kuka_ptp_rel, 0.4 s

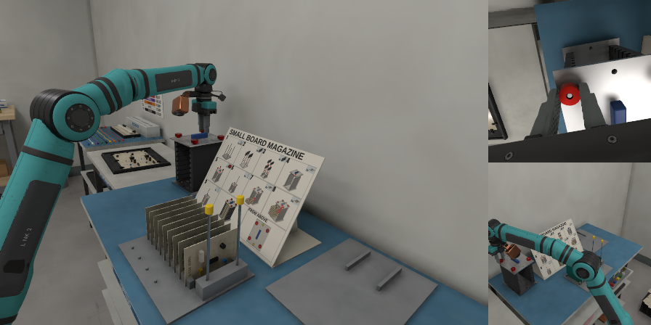R joints -11 24 60 0 96 -165, 877 157 217, 0 0 -100, -6 -100 0, 25. Base. Camera 120 -718 463, 72 61 -32, 66 -75 4

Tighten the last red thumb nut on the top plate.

PTP_REL {A1 0.01, A2 -0.03, A3 0.06, A4 0.01, A5 0.00, A6 5.72}
GRIP(13.2)
